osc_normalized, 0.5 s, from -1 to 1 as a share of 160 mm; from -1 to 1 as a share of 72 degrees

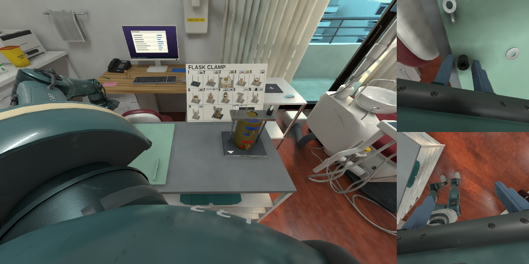R 373 -303 476, 0 0 -100, 0 -100 0, 110. L 204 780 29, 0 0 -100, -95 -32 -1, 34. Base. Head 42 45. Camera 90 55 532, 52 47 -71, 67 -74 0

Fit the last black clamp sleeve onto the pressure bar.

[0.000, 0.000, 0.000, 0.000, 0.000, 0.000, -1.00, 0.000, 0.001, -0.003, 0.000, 0.000, 0.000, 0.74, 0.000, 0.000, 0.000, 0.000, 0.000]
